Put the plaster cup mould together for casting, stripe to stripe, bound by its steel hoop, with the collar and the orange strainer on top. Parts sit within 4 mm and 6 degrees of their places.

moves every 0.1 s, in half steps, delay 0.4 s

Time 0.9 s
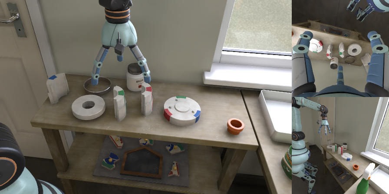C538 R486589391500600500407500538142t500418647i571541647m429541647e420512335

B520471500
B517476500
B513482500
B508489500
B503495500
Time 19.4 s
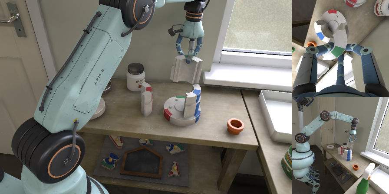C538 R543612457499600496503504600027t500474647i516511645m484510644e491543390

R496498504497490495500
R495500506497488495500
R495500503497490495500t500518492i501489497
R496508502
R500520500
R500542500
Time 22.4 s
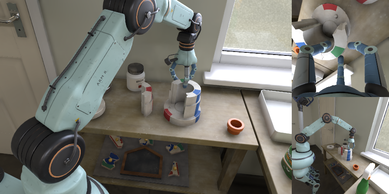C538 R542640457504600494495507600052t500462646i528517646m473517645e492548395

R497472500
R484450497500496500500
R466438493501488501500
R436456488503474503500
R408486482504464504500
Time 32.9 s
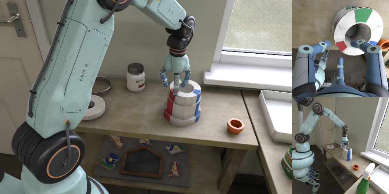C538 R530633436503600501585498447059t500463647i533519646m467519647e480528376

Rt500488502i509505502m490506502
Rt500464500i531518500m469518500
Rt500443490i551529490m451528491
Rt500442480i553530481m447530480
Ri537521480m462522480
Rt500481487
Ri507504494
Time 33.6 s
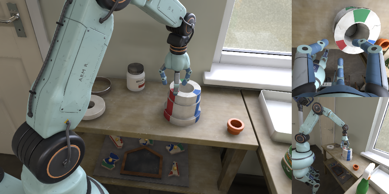C538 R530632436503600501585498447082t500450649i542524648m458524649e480527376

hold
hold
R499484501t500506504i493496504m506497504
R493466505500498500500t500512510i488494509m512493509
R471446514500494500500i488494508
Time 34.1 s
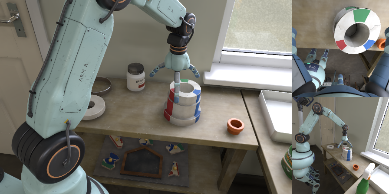C538 R530632436503600501585498447142t500392629i593553631m405555629e480527376

R448436528500492500500t500514510i489494508m510494508
R422454543500490500500t500512508i494496505m508495507
R407480553499488501500t500506504m506497504
R401502556499486501500t500503502i497498503m506496504
R400516558499484501500t500502501i496498503
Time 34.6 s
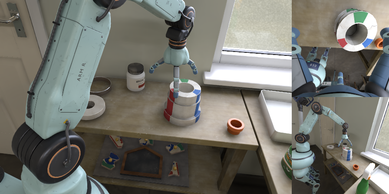C538 R528625437503600502586499449142t500400635i586550636m414550635e477526374

R400526555500484503500t500501500i496498502m506497503
R401532554500482503500t500501501i497499502m501499501
R404538554500482503500t500502501i494496503m505497502
R407544553500482503500t500501501i500500501m499501500
R407548553501482501500t500504502i495497503m505497503
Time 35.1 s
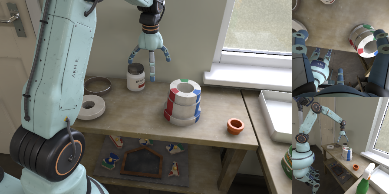C538 R503620451503600501592498460142t500411642i579545642m423545642e468524377

R408548552501482501500t500499500i502501499m498502499
R408552549500484503500m498501499
R409558550500484503500t500498499
R412562550500484503500
R415564547501486501500
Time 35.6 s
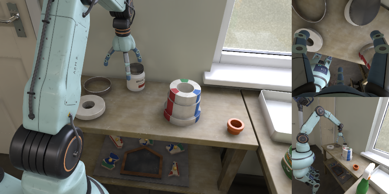C538 R479630464501600500597499474142t500413643i575543644m426543644e462530388

R422568543501490501500
R434568535501492501500
R457558524500494500500
R481540512
R493520505501498501500
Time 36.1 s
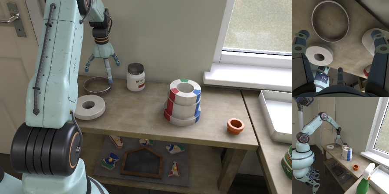C538 R452647478500600500600500491142t500412643i576544643m424544643e453542403

hold
hold
hold
hold
R500510500t500508504i496498503m504498503
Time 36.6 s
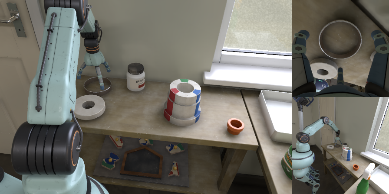C538 R441660484500600500600500496142t500412643i576544643m424544643e448551411

R500520500
R500532500t500506503i496498503
R500540500i494497502m506497502
R501536499i494496501m506496501
R500524500t500501499i495497500
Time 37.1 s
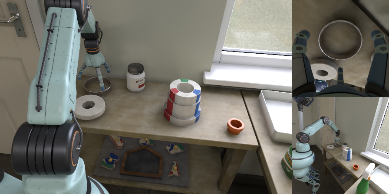C538 R441662484500600500600500496142t500415645i575543644m425543644e448552411

R500512500t500503500i497498500m504498500
Rt500504500i497498500m503498500
Rt500505500i496498500m504498500
Rt500504500i501500500
Rt500501500i499500500m500501500
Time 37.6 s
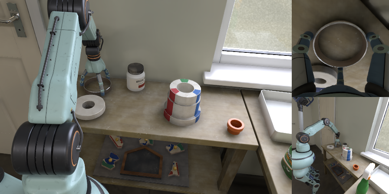C538 R441670484500600500600500496140t500420647i567538647m433538647e448556414

Rt500507502i488493503m511494503
Rt500516504i475486504m523486504
Rt500524504i468481503m532480502
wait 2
R500482500
R501458499
R510424495
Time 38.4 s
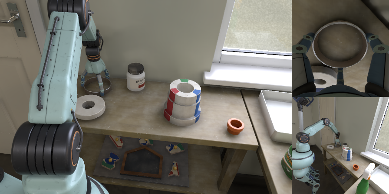C538 R441670484500600500600500496131t500426647i564537647m437536647e448556414

R522398490
R547394480
R572404471499500501500
R591422461
R600438458
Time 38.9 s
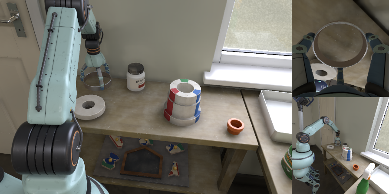C538 R443658483500600500600500496131t500425648i564536647m437536647e449551411

R608448454
R611458454
R611466454
R615472453
R616478451
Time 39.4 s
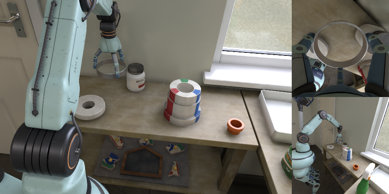C538 R465636474499600500600501496131t500425648i564536647m437536647e458537397

R613482451
R616486451
R615490453
R616496451m530480502
R616500451
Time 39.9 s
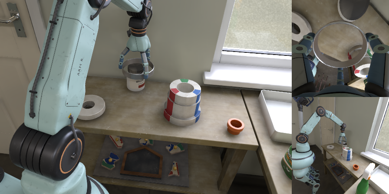C538 R496628461499600500600501496131t500426648i564536647m437536647e469531387

R612506453
R604510456
R576516469
R544516481
R518512492
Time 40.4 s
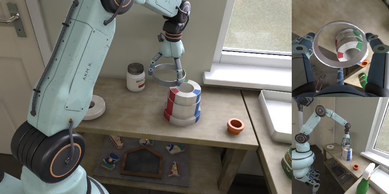C538 R528627448499600500600501496131t500425648i563536647m437536647e480532383

R504502498
hold
hold
hold
R500502500
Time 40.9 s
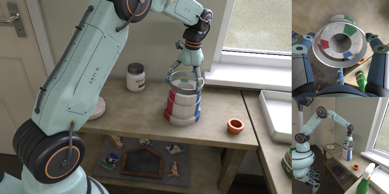C538 R543631442499600500600501496131t500425648i563536647m437536647e489535382

R500506500501502499500
R500514500
R500520500
R500524500
R500524500
R500526500
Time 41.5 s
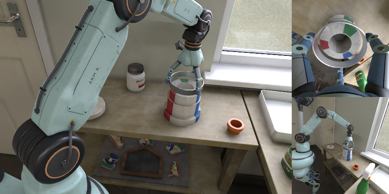C538 R543631442499600500600501496131t500425648i563536647m437536647e489535382

R500528500
R500530500
R500530500
R500528500
R500524500t499523503i471483502m530480502
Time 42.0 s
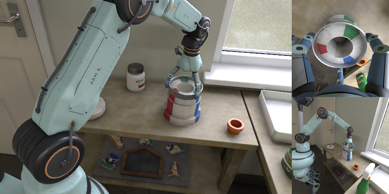C538 R543637442500600501600500495131t500425648i563536647m437536647e490537384

R500518500
R500512500t499523503i471482502
Rt499523503
Rt499523503
Rt499523503
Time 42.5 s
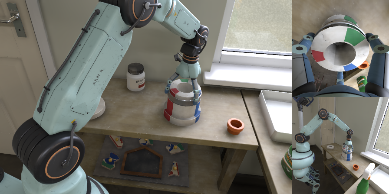C538 R543645442500600501600500495131t500425647i563537647m437536647e492540386

Rt499524503
Rt499518503i479486503m523484503
R500506500t500506502i493495502m508495502
R500498500t500499500i501501500m499501500
R500486500t500497500i503502500m497502500
R497466500t500495500i504502500m496502500
R486436501t500484494i515508494m485509494
R466424499i513507494m487508494
R432444501t500490495
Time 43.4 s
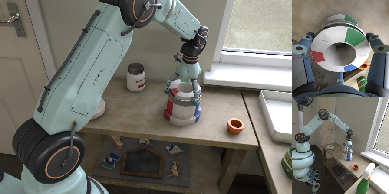C538 R543644442500600500600500495134t500424647i565538647m436537647e492540386

R401476503
R387500501t500500499
R385514499
R387522501
R390526500499498501500
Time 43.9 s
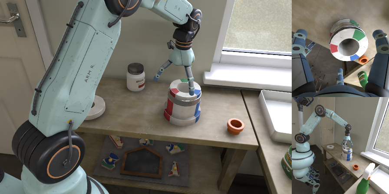C538 R532630442500600501600500495142t500408642i579546642m422545642e484532381

R390532500
R390534500
R390536500
R392536500501500501500
R390538500
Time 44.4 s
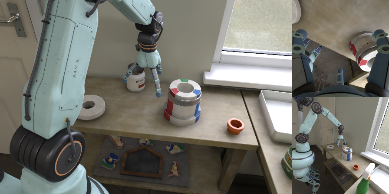C538 R501635442501600500600499496142t500408641i579546641m421546641e470525377

R392540500
R391542502
R394542502
R398542500
R408538501
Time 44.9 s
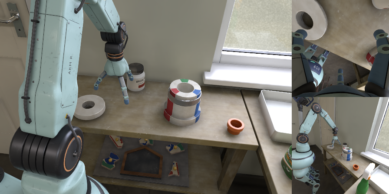C538 R473644442501600500600499496142t500408641i579546641m421546641e461523378

R431530500
R459518501
R482508500
hold
hold
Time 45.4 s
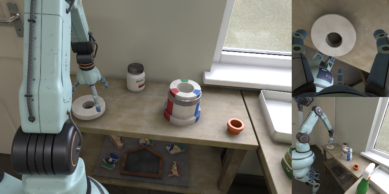C538 R443656442501600500600499496142t500408641i579546641m421546641e451527385

hold
R500510500t500506504i495497504m506497504
R501524499500498503500
R501540499i494496504
R500548500499500501500t500503502i493496503m505497503
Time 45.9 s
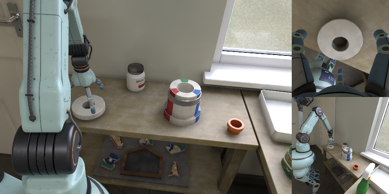C538 R440658442500600500600500495142t500408641i579546641m421546641e449528387

R499542499t500503501i493496502m505497502
R500528500t500503501m505497501
R500512500t500503501i495497500
Rt500503501i500500501m504497500
Rt500504500i501500500m505497500
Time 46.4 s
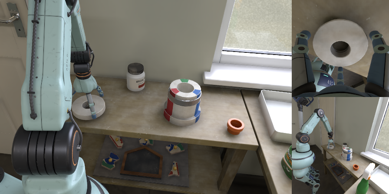C538 R440667441499600500600501496142t500415645i572542646m427542646e449532392

Rt500506500m501500500
Rt500504500
Rt500505502i490495503m509495503
Rt500510504i481490505m520488504
Rt500516504i474485505m526485504
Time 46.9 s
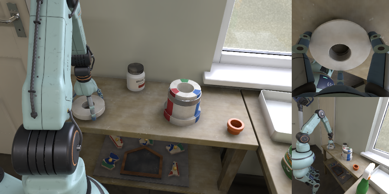C538 R439669441499600500600501496142t500420646i570540646m433538646e449534395

Rt500517504i476487505m524486504
Rm524487504
R500498500
R501486499
R507468498
R530444500
R555428501
R578426500
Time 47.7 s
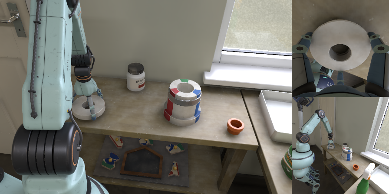C538 R440669441499600500600501496137t500423647i567538647m434538647e449534394

R592432499
R599440500
R603446501
R605450500
R606452501
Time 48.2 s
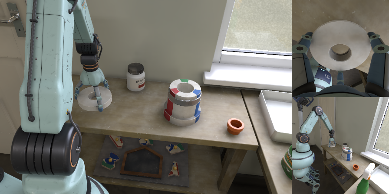C538 R450654441498600500600502496137t500423647i567539647m434538647e454526384

R606456501501502499500i477487505m525488504
R608460500
R610462500
R610464500
R609468501
